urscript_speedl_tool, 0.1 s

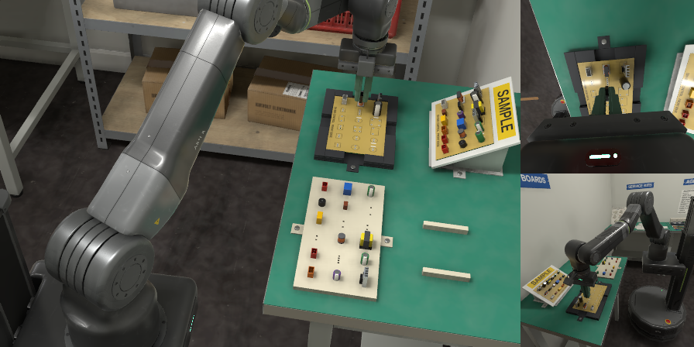R 224 906 1184, 0 100 -1, 98 0 -18, 5. Base. Camera 960, 1 69 72, 100 -1 0

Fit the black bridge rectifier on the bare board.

speedl(in_tool([0.011, 0.002, 0.017, 0.00, 0.00, 0.00]), a=5)
rq_move(255)
set_base([0.000, 0.000, 0.00])
